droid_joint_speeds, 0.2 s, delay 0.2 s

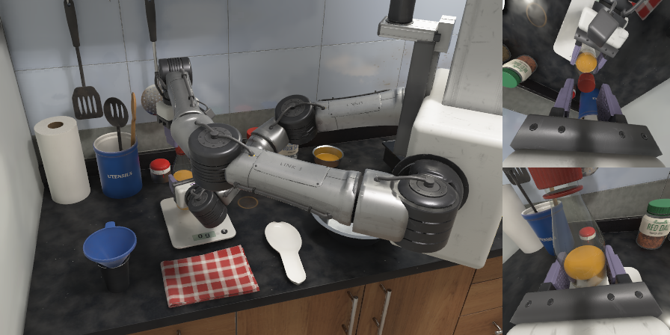R joints 79 -9 -116 61 17 -105 -61, 651 17 118, 79 -61 -10, -61 -79 1, 54. L joints 91 6 -80 56 86 -99 -154, 648 20 250, 0 0 -100, 40 92 0, 40. Torso joints 364. Base. Camera 26 929 849, 36 -77 -54, -90 -43 1

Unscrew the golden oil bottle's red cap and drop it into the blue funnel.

[0.00, 0.00, 0.00, 0.00, 0.00, 0.00, 0.00, 0.47, -0.04, 0.00, -0.01, 0.00, -0.03, 0.04, 0.00, 0.58, 0.000, 0.000, 0.000, 0.00]
